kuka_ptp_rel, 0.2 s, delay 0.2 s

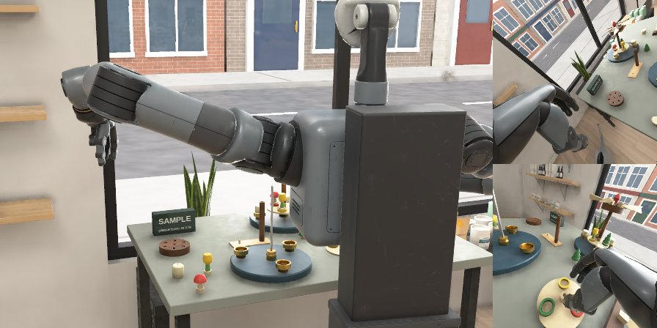R joints 26 64 -43 114 80 -40 10, 526 -135 58, -17 36 -92, 81 58 8, 33, tips 17 22 124, 26 71 124, 6 72 124, -13 40 67. L joints 70 127 -72 109 126 -52 -22, 459 528 312, 0 -1 -100, -96 27 -1, 48, tips 17 -15 124, 26 -79 125, 6 -79 125, -13 -40 67. Torso joints 675. Base. Camera -1096 447 670, 96 -17 -24, -17 -98 1

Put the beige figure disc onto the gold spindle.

R: PTP_REL {A1 -0.45, A2 0.10, A3 -0.12, A4 0.33, A5 -0.42, A6 0.34, A7 0.16}
R: GRIP(33.4)
L: GRIP(48.0)
